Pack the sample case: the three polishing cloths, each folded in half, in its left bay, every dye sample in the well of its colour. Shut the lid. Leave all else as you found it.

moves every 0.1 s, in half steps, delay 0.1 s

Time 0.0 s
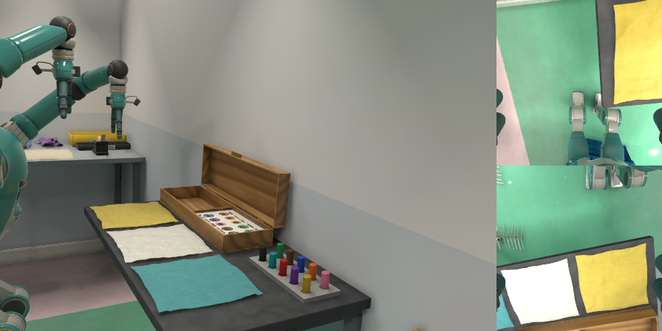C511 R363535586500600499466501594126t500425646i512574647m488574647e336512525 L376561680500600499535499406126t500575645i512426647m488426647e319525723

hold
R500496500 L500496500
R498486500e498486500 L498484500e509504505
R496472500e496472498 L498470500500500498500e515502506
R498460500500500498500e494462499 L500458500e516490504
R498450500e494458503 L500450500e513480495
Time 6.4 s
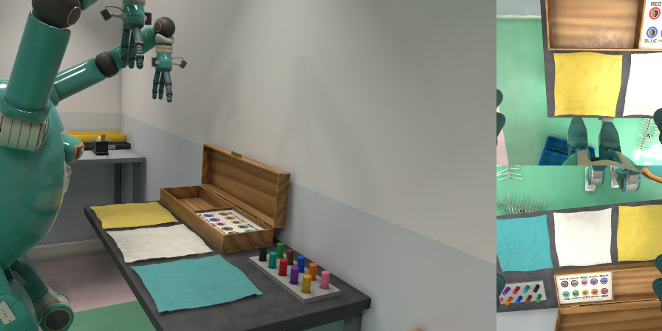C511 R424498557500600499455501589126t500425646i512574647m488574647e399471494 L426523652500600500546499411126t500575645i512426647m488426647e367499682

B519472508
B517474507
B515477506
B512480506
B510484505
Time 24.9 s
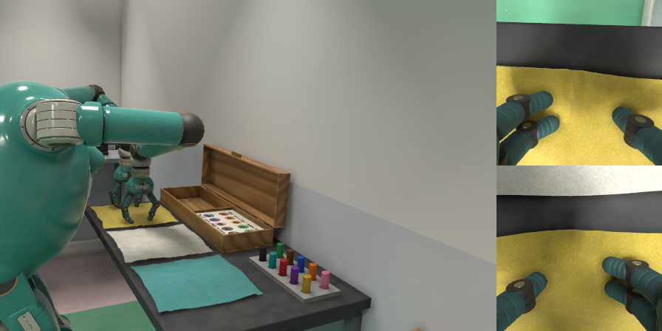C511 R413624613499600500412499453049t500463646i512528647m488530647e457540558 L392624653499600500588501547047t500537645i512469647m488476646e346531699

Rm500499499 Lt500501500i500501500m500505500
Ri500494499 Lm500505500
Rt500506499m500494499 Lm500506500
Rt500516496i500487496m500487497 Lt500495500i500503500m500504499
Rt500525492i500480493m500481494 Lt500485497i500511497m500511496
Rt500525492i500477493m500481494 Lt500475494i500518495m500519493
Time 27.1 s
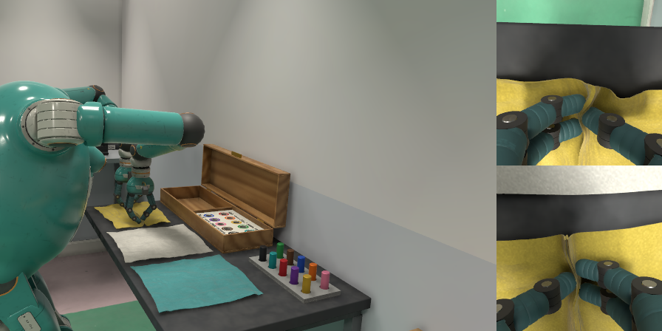C511 R413624613499600500412499453000t500489642i512504645m488506644e457540558 L392624653499600500588501547000t500510642i512498643m488497642e346531699

Rm500484493 Lt500485493i500514494m500511496
Rt500517492 Lt500484492i500514493m500511495
Lm500512495
Ri500484492 Lt500483492i500515493
Lm500512494
hold
R503502500 L502498501t500482491i500516492m500513494
R503498500 L502494501
R503490500 L502488501m500513493
R502484501t500518491m500484492 L502482501m500513493
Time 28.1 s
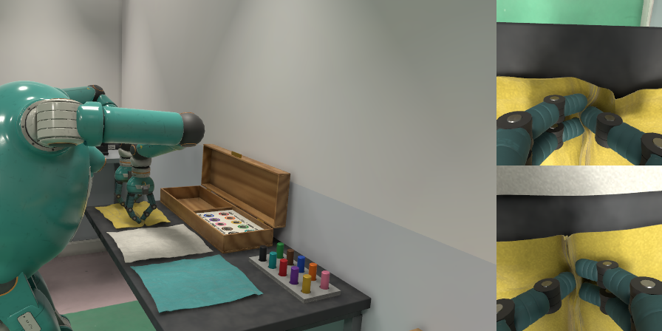C511 R413624613499600500412499453000t500489643i512504645m488506645e457539558 L393623653499600500588501547000t500510643i512499645m488498644e346530699

R502476501m500483492 L502476501t500481490i500517491
R502472501e500476500 L502474501
R502472501 L502472501m500514493
R503472502i500484492 L502472501
R503472502 L502472501
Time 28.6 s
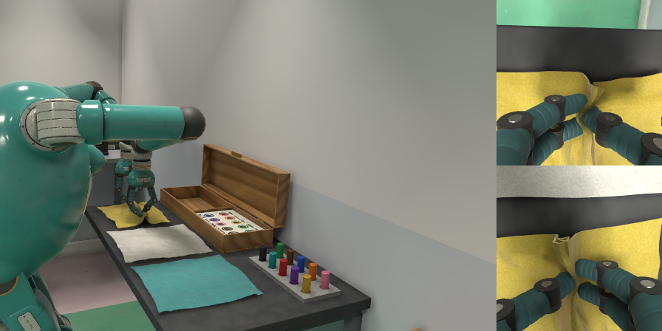C511 R414617613499600500412499453000t500489643i512504645m488506645e458534558 L393616653499600500588501547000t500510643i512499645m488499644e344526699

R502470501 L503470502
R502470501 L503470502
R502472501 L502472501
R502472501 L502472501
R503472500 L502472501
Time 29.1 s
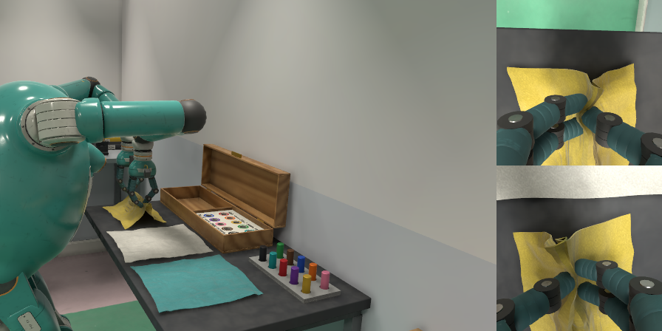C511 R414609614499600500412499453000t500488643i512504645m488506645e458529557 L394608654499600500588501547000t500510643i512499645m488499644e341522699

R504472501 L502472501e495480496
R502472501 L503472502
R502470501 L503472502
R503472502 L503472502500500500500
R503472502 L503470502
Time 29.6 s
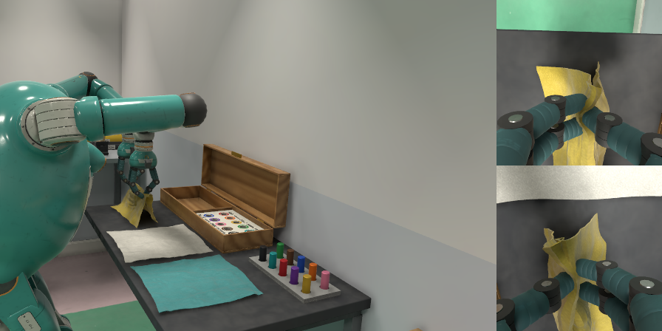C511 R415601614499600500412499453000t500488643i512504645m488505645e458525556 L394600654499600499588501547000t500510643i512499645m488499644e339518698

R502472501501500498500 L502472501
R502472501 L502472501
R503472500 L503472502501500498500
R503470502 L503472502
R502472501 L502472501
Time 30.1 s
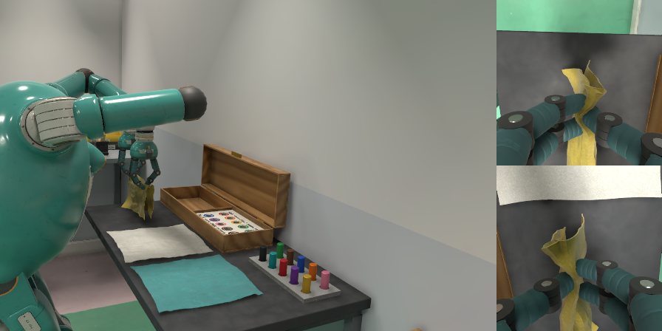C511 R416593614500600500412500453000t500488643i512504645m488505645e458520554 L395592654500600500588500547000t500510643i512499645m488499644e337514698

R502476501 L502474501
R503480500 L502480501
R502484501 L502486501
R502490501 L502490501
hold
